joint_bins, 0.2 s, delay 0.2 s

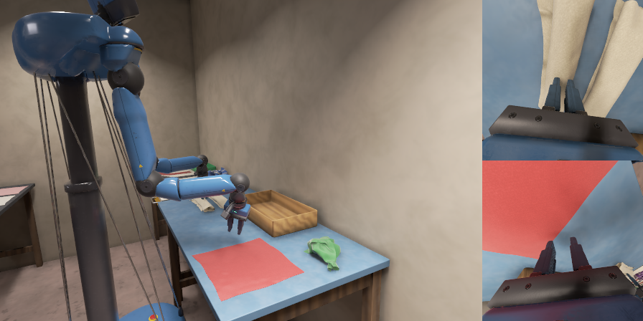R joints 18 1 93 19 -100 -66, 426 -254 83, 1 34 -94, -76 61 22, 30. L joints 19 5 85 0 -90 -106, 446 338 50, 0 0 -100, 100 4 0, 14. Torso joints 787. Base. Camera 83 -1223 541, 36 92 -17, 93 -37 -4

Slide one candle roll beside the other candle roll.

128 128 128 128 128 128 83 128 126 130 128 128 128 37 128 128 128 128
